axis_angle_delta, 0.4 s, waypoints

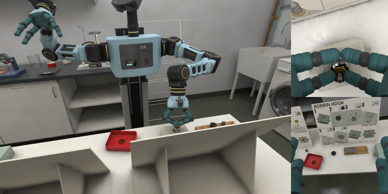R 316 -404 445, 86 1 -51, -7 -99 -14, 112, tips 19 -66 131, 19 66 131, -19 66 131, -19 -66 131. L 556 65 77, 35 -12 -93, -33 -94 0, 0, tips 19 9 106, 19 -7 106, -19 -13 109, -19 14 109. Base. Camera 1021 -173 485, -87 20 -46, 25 97 -4

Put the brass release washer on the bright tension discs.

right position: 0.0 0.0 0.0
left position: 0.0 0.0 -0.8; gripper: 0.4; thumb: 0.0 0.3 0.1; index: 0.0 -0.4 0.1; middle: 0.0 0.3 -0.3; ring: 0.0 -0.3 -0.3
base: 0.0 0.0 0.0
